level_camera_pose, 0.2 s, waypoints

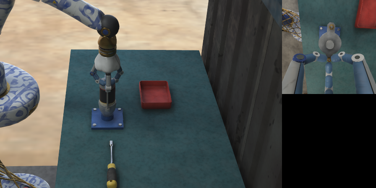R -78 932 1387, -1 99 11, 92 5 -38, 13, tips 0 -15 132, 12 7 132, -12 7 132. Base. Camera 1113, 3 57 82, 100 -4 0
R480733597499599511592505462013t500500500i500500500m500500500 B500500500

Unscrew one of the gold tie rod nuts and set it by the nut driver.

R481733597500600510562508422013
